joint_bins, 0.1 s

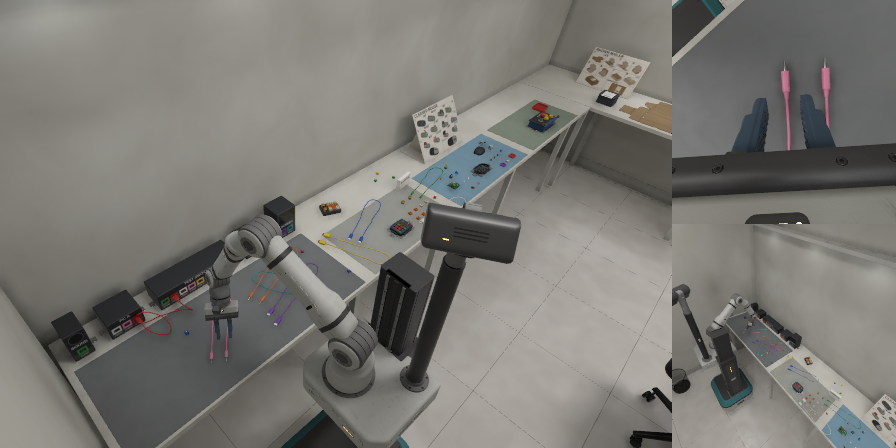R joints 76 48 103 25 49 -153, 238 -438 82, 24 35 -90, 84 -54 1, 30. Torso joints 585. Base. Camera 617 432 1419, -54 -52 -66, -72 69 6

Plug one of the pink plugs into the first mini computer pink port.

125 130 129 128 123 130 62 128 128 128 128
